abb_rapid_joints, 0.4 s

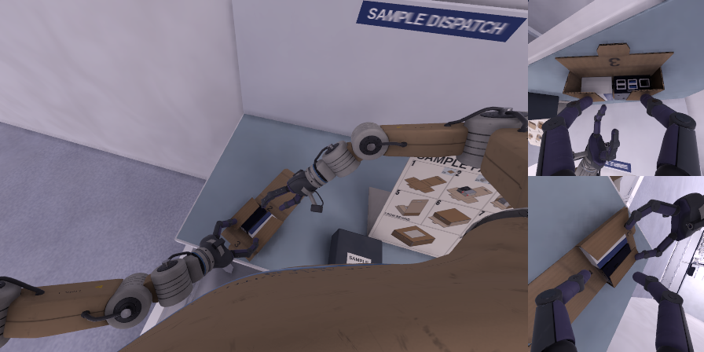R joints 53 50 -86 107 -37 1 44, 314 -126 86, 3 69 -72, 3 72 69, 63, tips 0 -47 146, 0 33 147. L joints 42 26 -114 106 23 -35 -45, 278 -24 47, 42 -69 -58, 86 52 0, 71, tips 0 44 146, 0 -43 146. Torso joints 637. Base. Head -18 57. Camera 80 -22 643, 52 -17 -84, -31 -95 0
T_ROB_R: MoveAbsJ [53.5,50.3,-86.4,106.6,-37.4,0.9,44.2], vmax, fine, tool0;
T_ROB_R: g_MoveTo 63.0;
T_ROB_R: Set_thumb [0.0,-46.5,146.1];
T_ROB_R: Set_index [0.0,33.1,147.0];
T_ROB_L: MoveAbsJ [41.6,26.0,-114.0,106.3,22.8,-35.1,-45.4], vmax, fine, tool0;
T_ROB_L: g_MoveTo 70.8;
T_ROB_L: Set_thumb [0.0,44.5,145.9];
T_ROB_L: Set_index [0.0,-42.9,146.3];
Set_torso [637.1];
Set_base [0.0,0.0,0.0];
Set_head [-17.9,57.0];

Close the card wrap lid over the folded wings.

T_ROB_R: MoveAbsJ [59.8,48.9,-86.3,91.8,-44.5,12.9,37.9], vmax, fine, tool0;
T_ROB_R: g_MoveTo 50.7;
T_ROB_R: Set_thumb [0.0,-33.8,146.1];
T_ROB_R: Set_index [0.0,33.4,147.0];
T_ROB_L: MoveAbsJ [41.6,25.8,-113.9,105.6,22.0,-34.9,-44.5], vmax, fine, tool0;
T_ROB_L: g_MoveTo 67.8;
T_ROB_L: Set_thumb [0.0,41.5,145.9];
T_ROB_L: Set_index [0.0,-42.8,146.6];
Set_head [-17.8,57.0];
